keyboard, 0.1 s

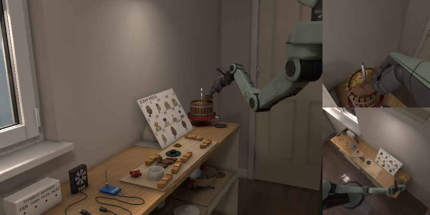R 316 392 2082, -57 82 6, 7 -3 100, 0, tips 20 43 148, 22 69 150, 8 54 75, -14 52 67. Camera 1408, -1 22 98, 100 4 0

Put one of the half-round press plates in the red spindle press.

> a3 f4 w1 e2
